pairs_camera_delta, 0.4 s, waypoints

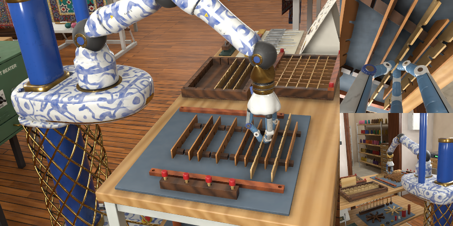R 275 72 1227, 12 90 43, 92 6 -39, 0, tips 0 -11 146, 6 4 145, -5 4 145. Base. Camera 671, -12 -89 -44

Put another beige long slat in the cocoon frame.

position x=-7 y=-45 z=-12 grip=+6 thumb thumb_x=+0 thumb_y=+16 thumb_z=-9 index index_x=-18 index_y=-11 index_z=-13 middle middle_x=+18 middle_y=-12 middle_z=-14
